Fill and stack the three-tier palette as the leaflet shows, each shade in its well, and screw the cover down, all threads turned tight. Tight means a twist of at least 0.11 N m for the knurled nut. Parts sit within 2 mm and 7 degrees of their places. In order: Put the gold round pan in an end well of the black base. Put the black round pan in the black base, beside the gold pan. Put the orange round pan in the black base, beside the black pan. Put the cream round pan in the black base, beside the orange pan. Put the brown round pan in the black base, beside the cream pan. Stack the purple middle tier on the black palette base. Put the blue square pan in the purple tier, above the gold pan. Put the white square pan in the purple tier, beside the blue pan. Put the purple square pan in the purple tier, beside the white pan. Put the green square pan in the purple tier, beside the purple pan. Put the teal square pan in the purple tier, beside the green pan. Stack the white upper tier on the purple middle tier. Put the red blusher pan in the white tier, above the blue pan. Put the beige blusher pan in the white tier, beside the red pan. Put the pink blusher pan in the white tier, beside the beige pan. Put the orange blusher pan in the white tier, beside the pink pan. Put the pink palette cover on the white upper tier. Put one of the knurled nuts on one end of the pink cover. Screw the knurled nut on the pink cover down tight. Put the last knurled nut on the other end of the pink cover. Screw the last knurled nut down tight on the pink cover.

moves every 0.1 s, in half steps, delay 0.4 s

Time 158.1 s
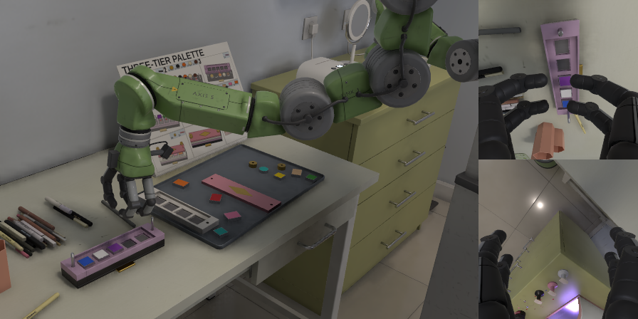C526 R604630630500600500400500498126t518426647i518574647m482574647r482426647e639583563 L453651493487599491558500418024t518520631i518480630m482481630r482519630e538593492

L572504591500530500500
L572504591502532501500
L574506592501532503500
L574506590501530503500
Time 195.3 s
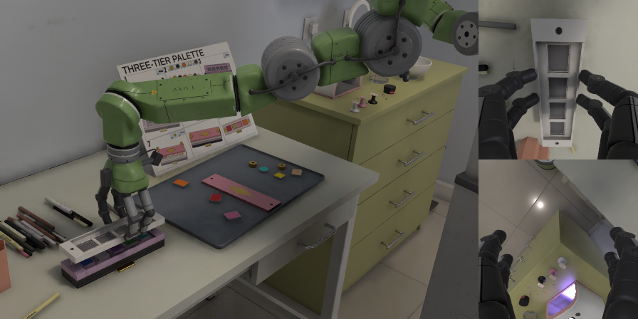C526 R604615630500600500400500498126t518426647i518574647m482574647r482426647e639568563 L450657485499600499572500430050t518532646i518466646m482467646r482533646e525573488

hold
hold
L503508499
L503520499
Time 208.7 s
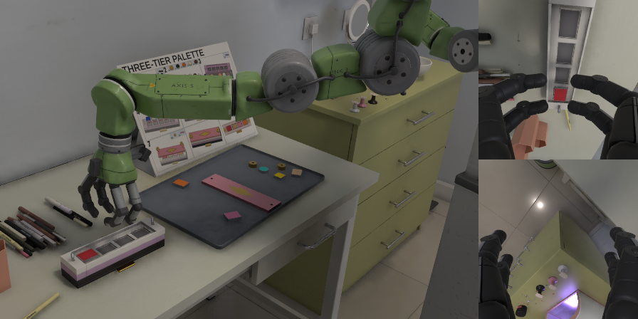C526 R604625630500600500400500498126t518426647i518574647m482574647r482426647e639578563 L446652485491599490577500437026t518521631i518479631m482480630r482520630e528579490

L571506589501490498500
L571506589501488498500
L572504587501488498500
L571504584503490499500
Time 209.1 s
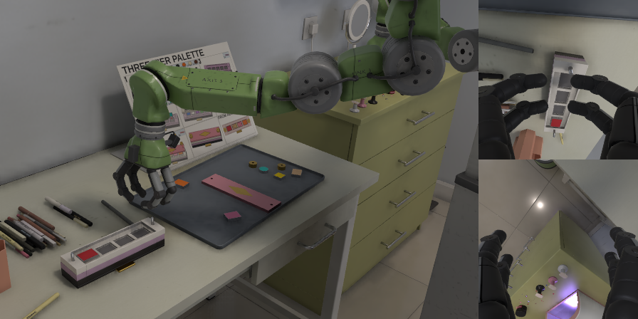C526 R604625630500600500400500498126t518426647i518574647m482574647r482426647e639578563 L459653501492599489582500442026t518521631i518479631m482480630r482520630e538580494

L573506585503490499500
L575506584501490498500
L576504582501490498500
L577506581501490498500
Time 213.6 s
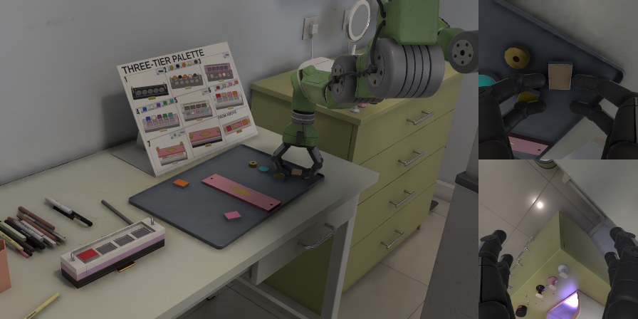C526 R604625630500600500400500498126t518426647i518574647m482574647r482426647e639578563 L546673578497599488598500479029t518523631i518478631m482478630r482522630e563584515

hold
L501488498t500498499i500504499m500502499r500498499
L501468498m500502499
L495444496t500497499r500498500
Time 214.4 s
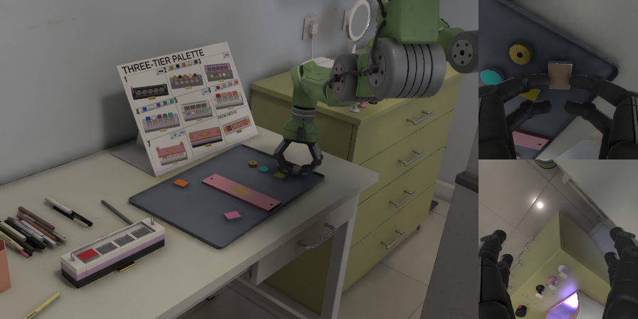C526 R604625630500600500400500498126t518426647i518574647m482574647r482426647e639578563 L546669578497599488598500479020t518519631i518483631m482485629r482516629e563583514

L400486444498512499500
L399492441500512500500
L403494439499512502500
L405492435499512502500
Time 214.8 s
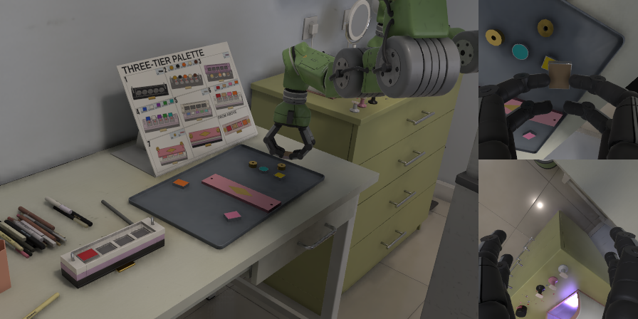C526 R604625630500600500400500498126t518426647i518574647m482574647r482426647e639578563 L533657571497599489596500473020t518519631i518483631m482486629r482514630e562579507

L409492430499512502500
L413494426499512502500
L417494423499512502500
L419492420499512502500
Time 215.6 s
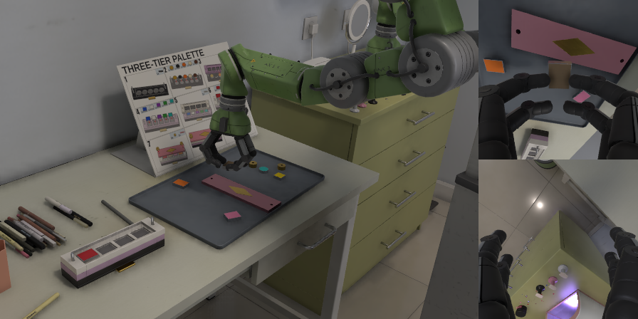C526 R604625630500600500400500498126t518426647i518574647m482574647r482426647e639578563 L497654545496599490591499458020t518519631i518483631m482486629r482514630e556580501

L429492411499512502500
L432492410499512502500
L431492408499512502500
L431492408499512502500
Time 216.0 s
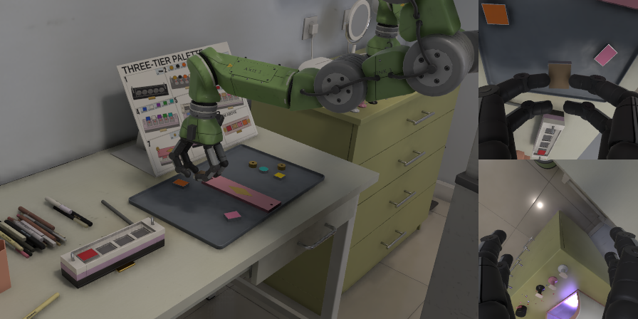C526 R604625630500600500400500498126t518426647i518574647m482574647r482426647e639578563 L481653528495599490587500450020t518519631i518483631m482486629r482514630e552581498

L433492408499512502500
L433490408499512502500
L432492406499512502500
L432492406499512502500
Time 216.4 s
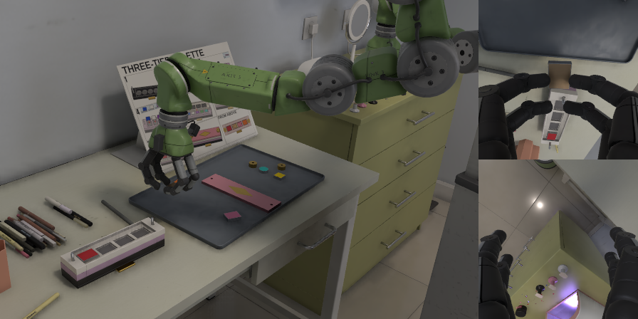C526 R604625630500600500400500498126t518426647i518574647m482574647r482426647e639578563 L466652509494599491582500443020t518519631i518483631m482486629r482514630e545582496

L431492408499512502500
L438500415499512502500
L449516430
L467532453498504504500
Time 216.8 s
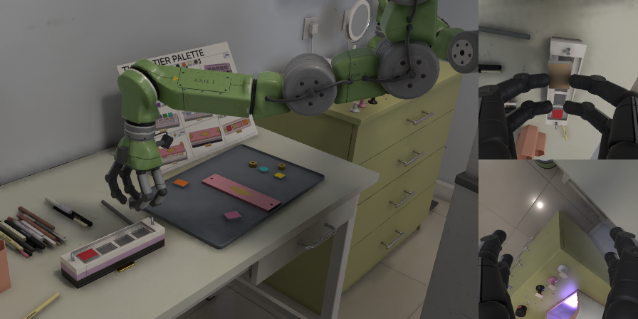C526 R604625630500600500400500498126t518426647i518574647m482574647r482426647e639578563 L450650488493599492576500435020t518519631i518483631m482486629r482514630e531580490

L483536479t500498499i500505497
L498528495
L502512501
hold
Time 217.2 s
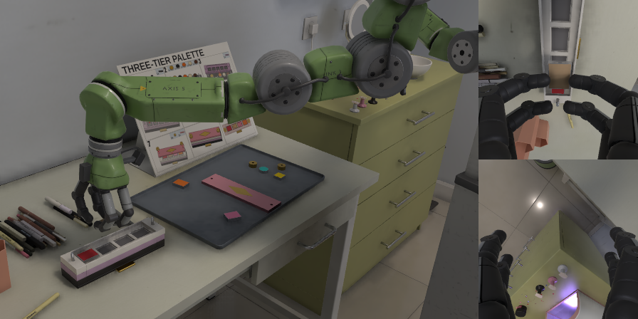C526 R604625630500600500400500498126t518426647i518574647m482574647r482426647e639578563 L440652474493599492573500431020t518519631i518483631m482486629r482514630e521578486

hold
hold
hold
hold
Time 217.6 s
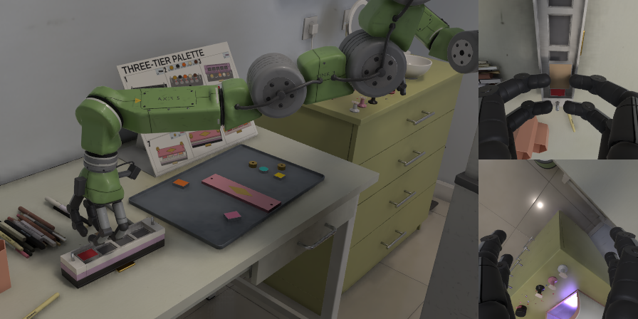C526 R604625630500600500400500498126t518426647i518574647m482574647r482426647e639578563 L438657472491599492572500431020t518519631i518484631m482486629r482514630e519580485

L504498500
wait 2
L502496501
hold
L502500501
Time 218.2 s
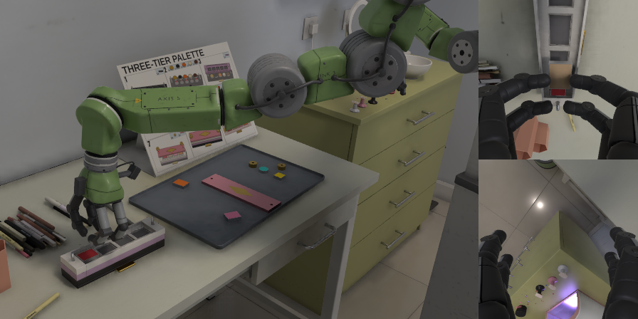C526 R604625630500600500400500498126t518426647i518574647m482574647r482426647e639578563 L438658472491599491572500431020t518519631i518484631m482486629r482514630e519580485

L502510501498500499500
L501520503
L501526503
L501524503
L502520501
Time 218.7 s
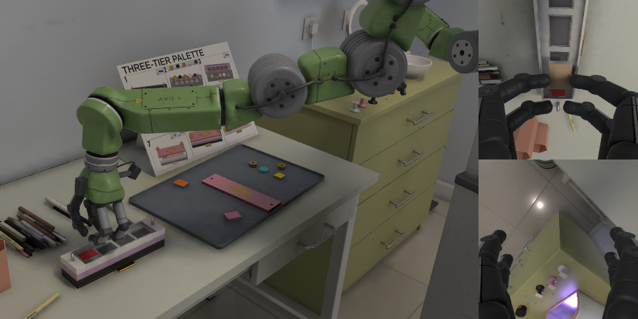C526 R604625630500600500400500498126t518426647i518574647m482574647r482426647e639578563 L438658473491599491572500431020t518519631i518484631m482486629r482514630e519580485

L503512499
L503504499
Li500503499
hold
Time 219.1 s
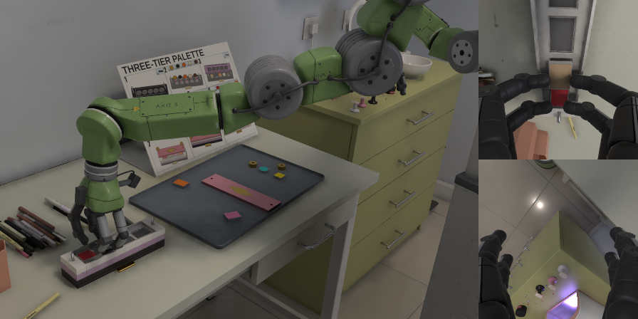C526 R604625630500600500400500498126t518426647i518574647m482574647r482426647e639578563 L438664473492599491572499431020t518519631i518484631m482486629r482514630e517581485

hold
Lt500499499i500502499
Lt500501500i500500499
Li500499500m500499500r500501500
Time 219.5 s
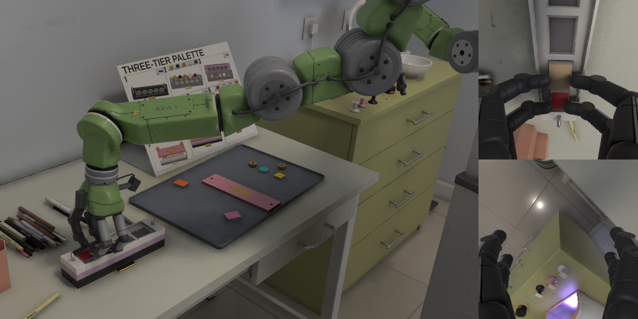C526 R604625630500600500400500498126t518426647i518574647m482574647r482426647e639578563 L438665473492599491572500431020t518520631i518484630m482486629r482514630e517581485

Lt500502500i500498500m500498500r500502500
Lt500503500i500496500m500495500r500505500
Lt500501500m500495501r500505501
Lm500496501
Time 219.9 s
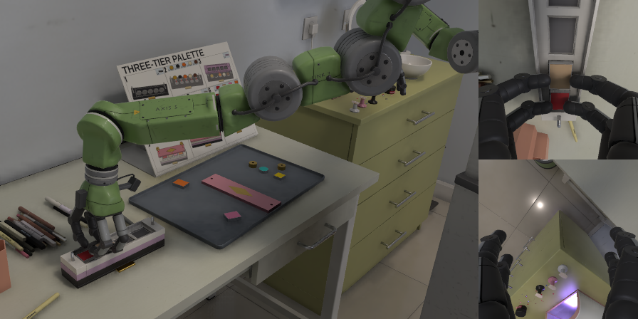C526 R604625630500600500400500498126t518426647i518574647m482574647r482426647e639578563 L438665473492599491572500431020t518520631i518484630m482486629r482515630e517581485

Lt500499500
L503488499i500499501
L502470501r500501500
L507448508
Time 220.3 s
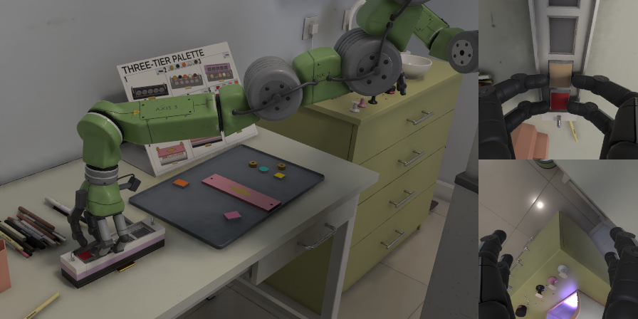C526 R604625630500600500400500498126t518426647i518574647m482574647r482426647e639578563 L438665473492599491572500431025t518522631i518480630m482481630r482519630e517581485

L517434519500502500500e524494509
L535444539501506498500e539504516
L552470562501510498500
L567494578501512498500
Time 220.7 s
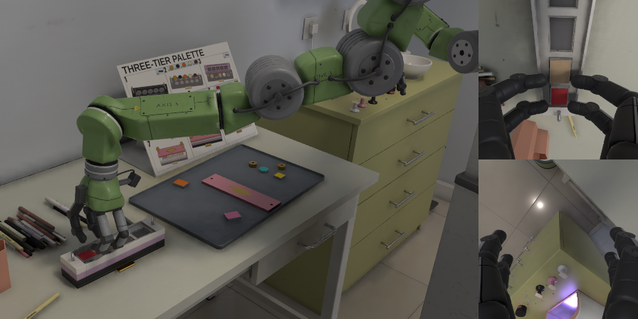C526 R604625630500600500400500498126t518426647i518574647m482574647r482426647e639578563 L438659474491599491572500431026t518521631i518479631m482480630r482520630e519580485

L570504586501512498500
L570506586500512500500
L569508583500512500500
L571508584501512498500
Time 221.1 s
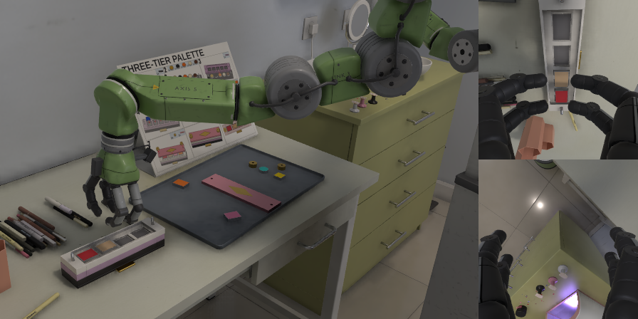C526 R604625630500600500400500498126t518426647i518574647m482574647r482426647e639578563 L446652483491599491569500427026t518521631i518479631m482480630r482521630e527581488

L571506584501512498500
L571506584501512498500
L569508583501512498500
L569508583501512498500
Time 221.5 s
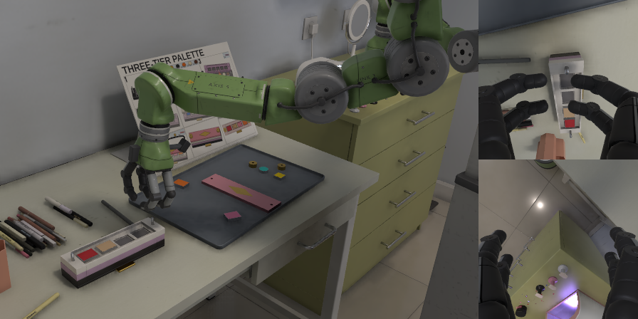C526 R604625630500600500400500498126t518426647i518574647m482574647r482426647e639578563 L460653501490599492562500422026t518521631i518479631m482480630r482521630e541585493

L569508583501512498500
L569506583503512499500
L571508584503512499500
L566508580503512499500
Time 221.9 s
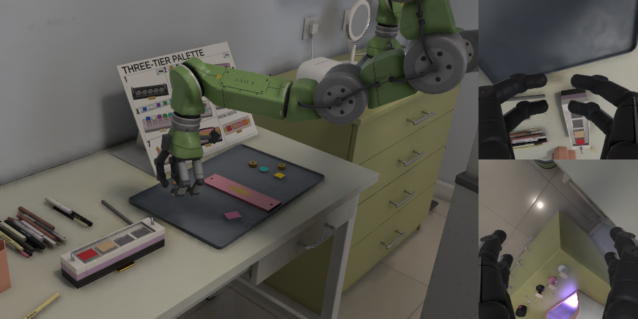C526 R604625630500600500400500498126t518426647i518574647m482574647r482426647e639578563 L474655518490599492555499417026t518521631i518479631m482480630r482521630e551586495

L557512571501510498500
L545518554501508498500
L530524534
L516520517
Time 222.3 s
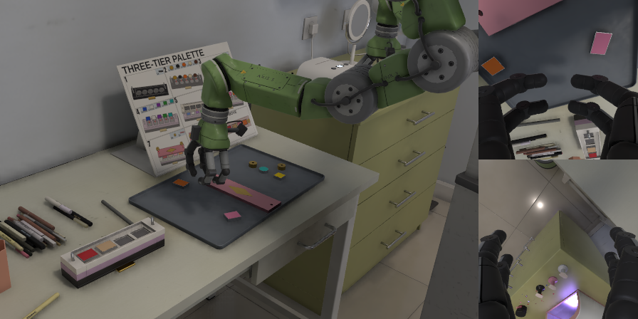C526 R604625630500600500400500498126t518426647i518574647m482574647r482426647e639578563 L490656538489599494547500412026t518521631i518479631m482480630r482521630e559585496

L506510505
hold
hold
B499500500
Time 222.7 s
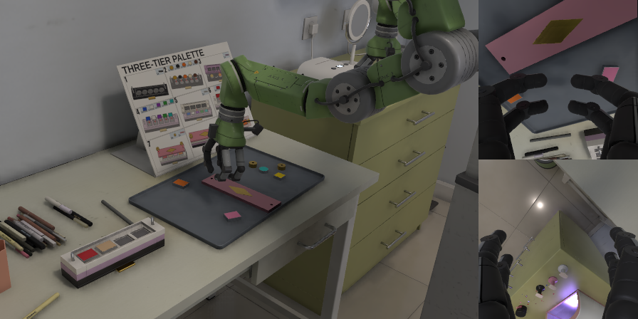C526 R604625630500600500400500498126t518426647i518574647m482574647r482426647e639578563 L496660546489599494544499410026t518521631i518479631m482480630r482521630e559586498

B492505500
B478512500
B465519499
B458523499
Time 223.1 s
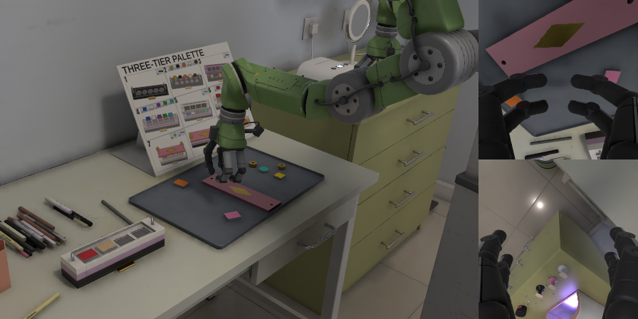C526 R604625630500600500400500498126t518426647i518574647m482574647r482426647e639578563 L497661546489599494544499410026t518521631i518479631m482480630r482521630e559586498

B458524499
B466519500
B480510500
hold
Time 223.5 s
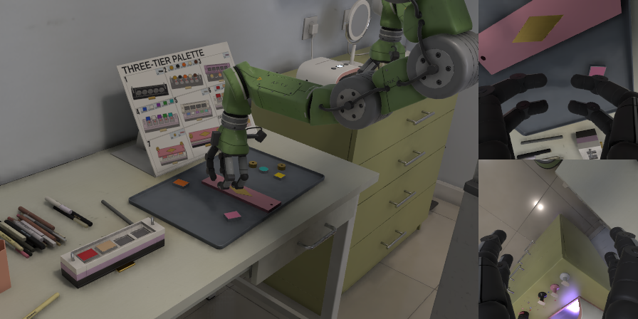C526 R607625617500600499400500499126t518426647i518574647m482574647r482426647e642578548 L499661533489599494544499410026t518521631i518479631m482480630r482521630e562586483

hold
hold
hold
hold
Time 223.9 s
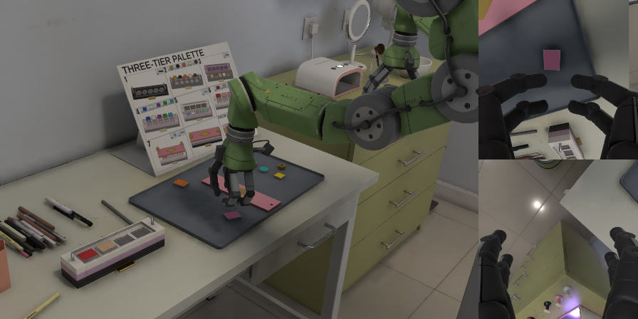C526 R608624602500600501400500499126t518426647i518574647m482574647r482426647e643578538 L501660519489599495544501410026t518521631i518479631m482480630r482521630e563586473

hold
hold
hold
hold
